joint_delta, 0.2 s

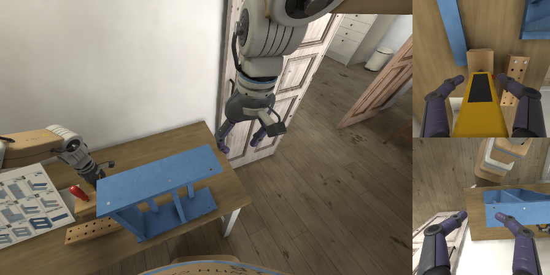R joints 122 8 -94 101 -84 31 79, 335 -89 512, 0 0 -100, -25 97 0, 52, tips 0 -35 146, 0 34 147. L joints 72 32 -121 49 -49 12 138, 431 422 139, 0 1 -100, -92 -38 0, 63, tips 0 39 146, 0 -40 146. Torso joints 745. Base. Camera 95 -1 813, 66 -2 -75, -4 -100 0

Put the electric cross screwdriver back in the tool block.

R500500500500500500500501i500500500 L500500500500500499500501t500501500i500499500
